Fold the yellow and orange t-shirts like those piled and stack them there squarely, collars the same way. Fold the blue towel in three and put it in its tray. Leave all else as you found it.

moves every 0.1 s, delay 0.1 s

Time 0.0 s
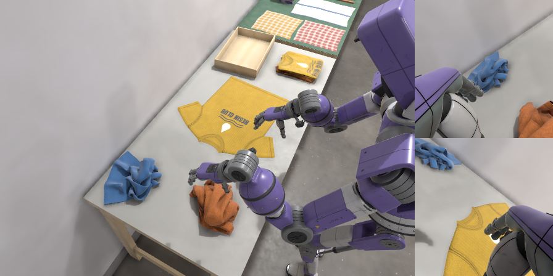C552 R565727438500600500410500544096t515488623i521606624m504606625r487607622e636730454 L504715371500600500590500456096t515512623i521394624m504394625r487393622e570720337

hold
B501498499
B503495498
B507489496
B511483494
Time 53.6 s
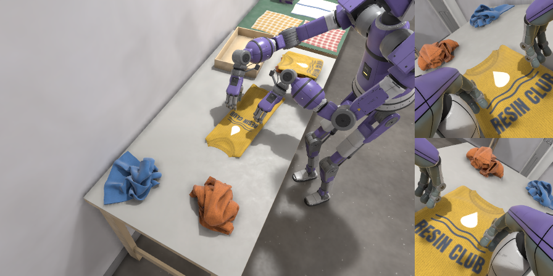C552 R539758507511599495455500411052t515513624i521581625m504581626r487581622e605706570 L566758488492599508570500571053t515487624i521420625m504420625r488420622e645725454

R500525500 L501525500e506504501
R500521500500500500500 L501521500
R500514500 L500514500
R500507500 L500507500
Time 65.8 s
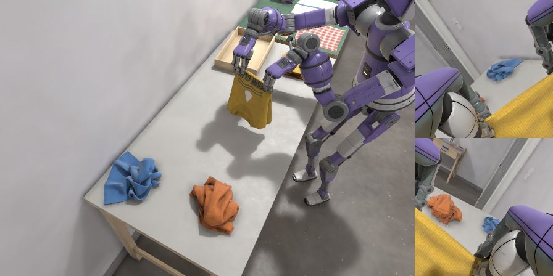C552 R540699499494597478440479423002t515534625i522552626m505551626r487548622e600692577 L563699474478598496582520554002t515464625i521446626m501448625r487453622e632713457

hold
hold
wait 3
R501499500500502500500 L499499500500502501500
R503499500500503500500 L499499499500503501500e499499491
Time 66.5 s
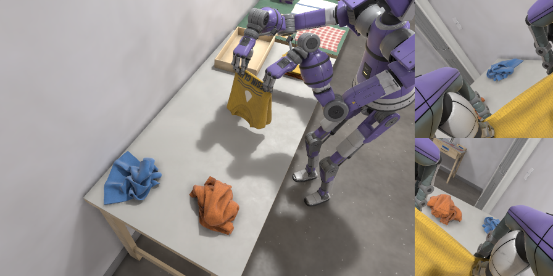C552 R540699499494597478439479424002t515534625i522552626m505551626r487548622e600692578 L563699474478597496582521553002t515464625i521446626m501448625r487453622e632713457

R504499500500504500500 L499499496500504500500e499498486
R505498499499506501500 L499498495500506500500e499498486
R506497499499507501500 L499497495500507501500e501499488
R506498499500508500500 L499497495500508501500e502501489
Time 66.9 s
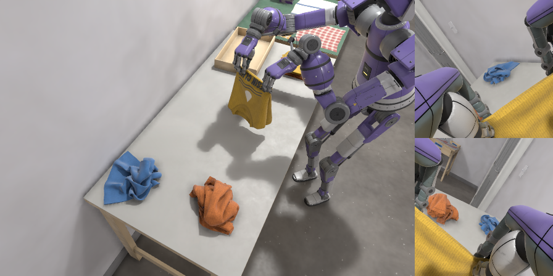C552 R542698499492597478434478428002t515534625i522552626m505552626r487549622e601693579 L562698472477597497585521547002t515463625i521446627m501448625r487453622e631712451

R507497499500508500500 L498497494500508501500e502499488
R507498498500508501500 L498498494500508501500e502498486
R507497499500508501500 L498497494499508501500e502497484
R507497499500508500500 L498497494499508500500e501497484
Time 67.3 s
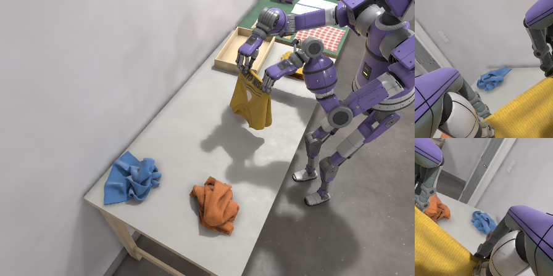C552 R545697498488597480425478438002t514534625i522552626m505552626r487549622e601694579 L561697470475597500591523535002t515463625i521446627m501448625r487453622e632712445

R506497499499508501500 L498497494500508501500e501496483
R506497499499508501500 L498497494500508501500e502496483
R507497499500508501500m500484491 L498497494500508501500i498530484e503496484
R507497499500508501500 L498497495500508501500e503496484
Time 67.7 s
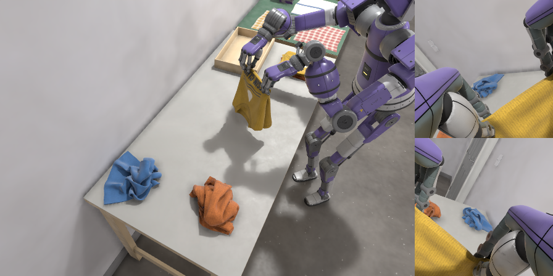C552 R547695498485597480419476446002t514534625i522552626m505552626r487549622e601694579 L561695468475597501594524526002t516463625i521446627m501448625r487453622e633710438

R507498499500508500500 L498498494500509500500e503495483
R506497499500508500500 L498497494500508500500e503495484
R506497499500507501500 L498497495500507501500e503494485
R505498499500506501500 L498498495500507501500e504495486
